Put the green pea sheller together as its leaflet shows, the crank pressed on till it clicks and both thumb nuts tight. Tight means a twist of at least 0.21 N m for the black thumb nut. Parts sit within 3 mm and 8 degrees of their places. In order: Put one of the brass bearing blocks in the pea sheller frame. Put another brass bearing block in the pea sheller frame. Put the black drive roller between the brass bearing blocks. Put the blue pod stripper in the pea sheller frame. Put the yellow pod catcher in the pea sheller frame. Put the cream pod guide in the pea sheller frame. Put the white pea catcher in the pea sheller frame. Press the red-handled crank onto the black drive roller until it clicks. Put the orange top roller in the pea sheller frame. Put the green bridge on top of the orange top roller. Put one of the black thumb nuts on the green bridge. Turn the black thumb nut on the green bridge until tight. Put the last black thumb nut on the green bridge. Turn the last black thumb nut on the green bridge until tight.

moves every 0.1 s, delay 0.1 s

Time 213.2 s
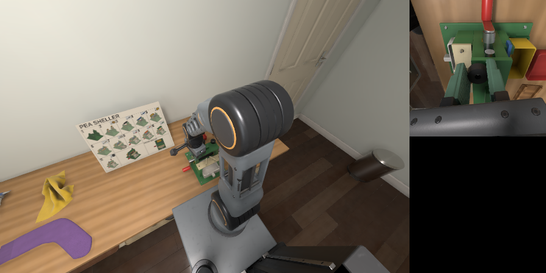C550 R490645339500600500446500584026e517533289

R502499502501552500500
R502499502500552500500
R502499502500552500500
R502499501500551500500
R502499501500552500500
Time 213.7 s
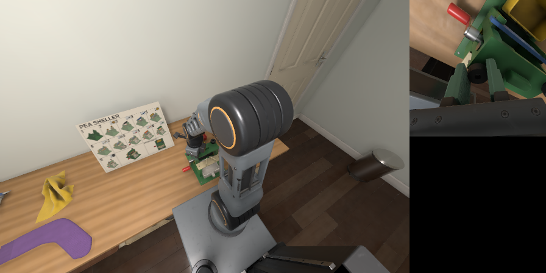C550 R490645340500600500539500592026e517533289

R502499501500540500500
R502499500500520500500
hold
hold
R502499500500500500510
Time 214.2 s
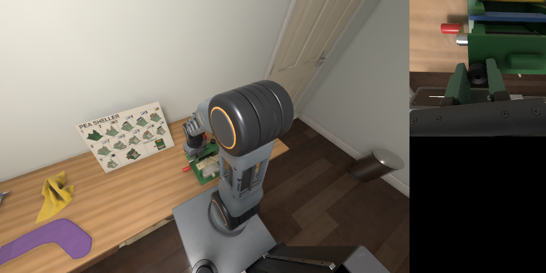C550 R490645340500600500577500564026e517533289

R502499500500500500508
hold
R502499500500499500500
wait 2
R499500500500496500500
R500500500500477500500
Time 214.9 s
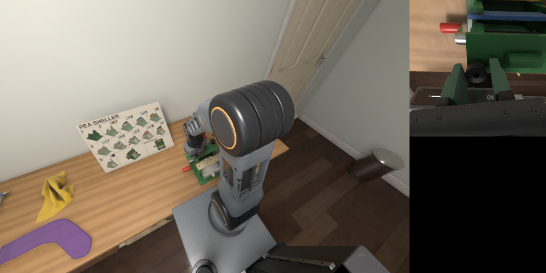C550 R491645340500600500577500564034e517533289

R500500500500457500500
R500500500500447500500
R500500500500445500500
R500500500500445500500
R500500500500445500500
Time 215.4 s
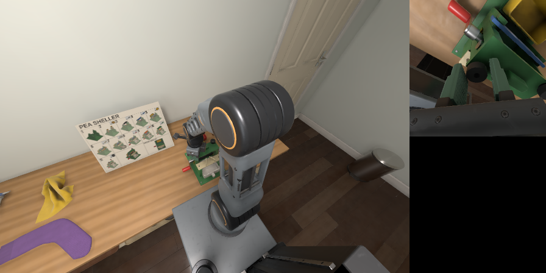C550 R490645340500600500513500599034e517533289

R500500500500446500500
R500499501501446500500
R500499501501445500500
R500500500500446500500
R500500500500446499500
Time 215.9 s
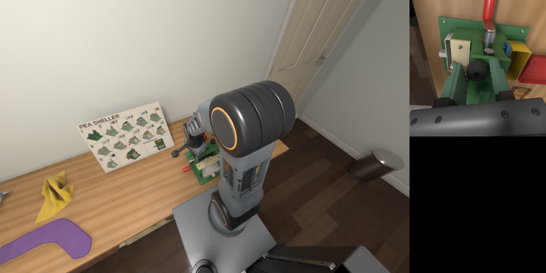C550 R490645340500600501422499563034e517533289

R500500500500445499500
R500500500500445500500
R500500500500445500500
R500500500500445500500
R500500500500445500500
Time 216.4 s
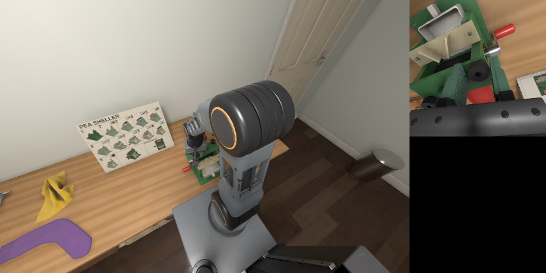C550 R490645340500600500406500467034e517533289

R500500500500445500500
R500500500500449500500
R500500500500467500500
hold
hold
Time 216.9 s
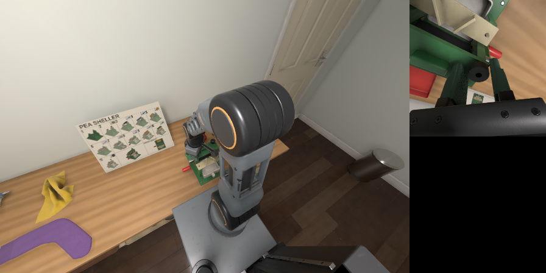C550 R490645340499600500466500406034e517533289

R500500500500500500465
hold
hold
hold
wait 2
R501500501501504500500
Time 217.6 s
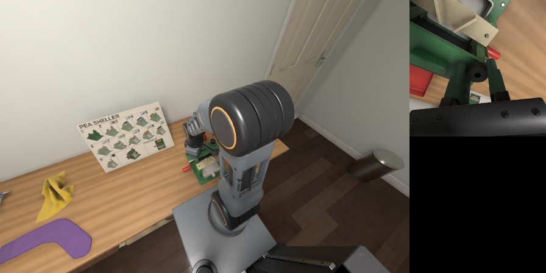C550 R490645340499600499468499405027e517533289

R501500501501523500500
R501500501500543500500
R501500501500553500500
R501500501500555500500
R501500501500556500500
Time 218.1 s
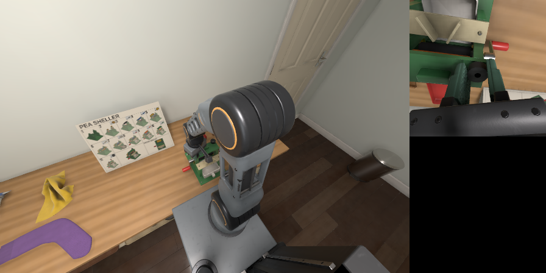C550 R490645339499600500424500435026e517533289

R500500501499557500500
R500500501499556500500
R500499501500556500500
R500499501500556500500
R500499501500556500500
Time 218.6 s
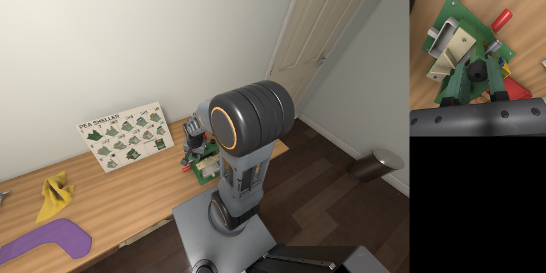C550 R490645339500600500405500531026e517533289

R500499501500555500500
R500499501500556500500
R500499501500556500500
R500499501500554500500
R500500501500534500500
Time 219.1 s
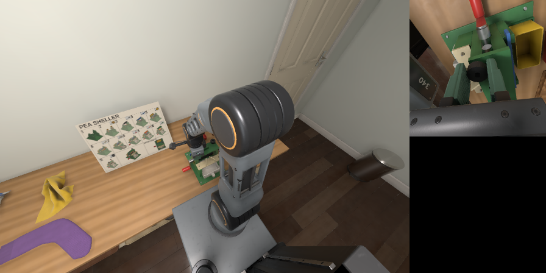C550 R490645339500600500477500597027e517533289

hold
hold
hold
R499500502501502500511
hold
hold
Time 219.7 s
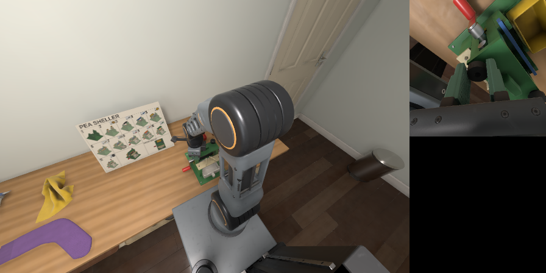C550 R491645339501600500506500600026e517533289

R499500502500501501500
hold
hold
hold
hold
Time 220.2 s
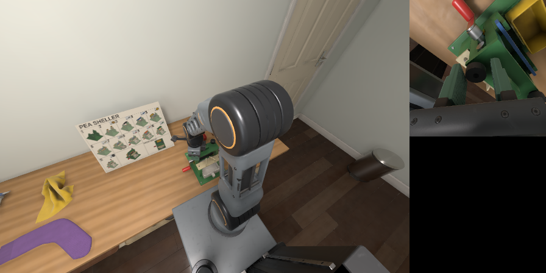C550 R490645340500600500507500600037e517533289

hold
R500494499
R501487499500500500540
R502476497500500500540
R503467495500500500540
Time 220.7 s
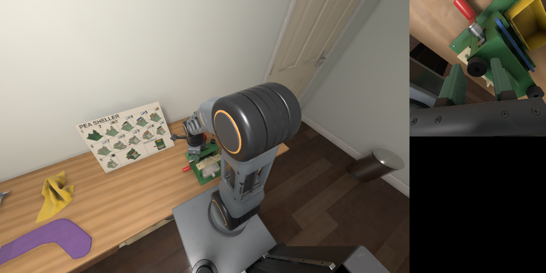C550 R491641339500600500507500600037e518532287

R506461489500500500540
R509460484500500500540
R509463482500500499540
R508467484499500499535
R506475488
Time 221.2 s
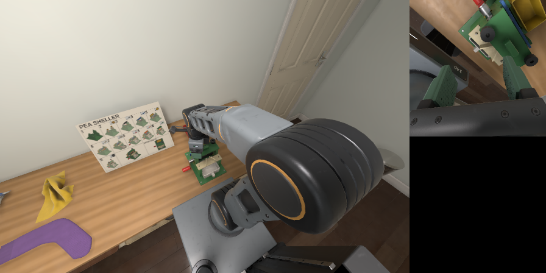C550 R494621333500600501507499600072e528532268

R505485492
R502493497500500500500
hold
hold
hold
